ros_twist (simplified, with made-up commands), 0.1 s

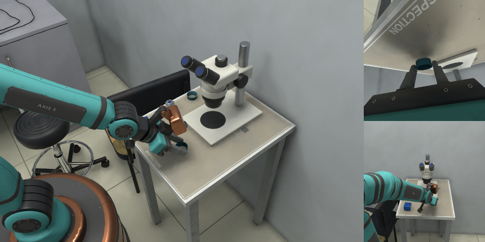R 570 45 42, 69 6 -72, -9 100 0, 41. Camera 516 -572 777, 7 70 -71, 99 -16 -5

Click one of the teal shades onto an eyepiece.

twist: {linear: {x: 0.008, y: 0.014, z: 0.205}, angular: {x: -0.01, y: -0.71, z: 0.05}}
gripper: {position: 0.029}
